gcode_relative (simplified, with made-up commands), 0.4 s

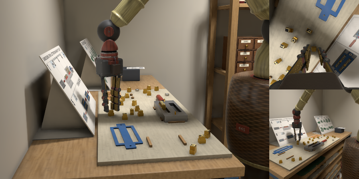R 641 -252 892, 0 0 -100, 99 17 0, 26. Base. Camera 1088 714 1197, -48 -85 -22, -87 50 -1

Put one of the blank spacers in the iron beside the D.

G91 G1 X0.0 Y0.4 Z-3.2 A-0.4 B0.1 C0.0 S11.5
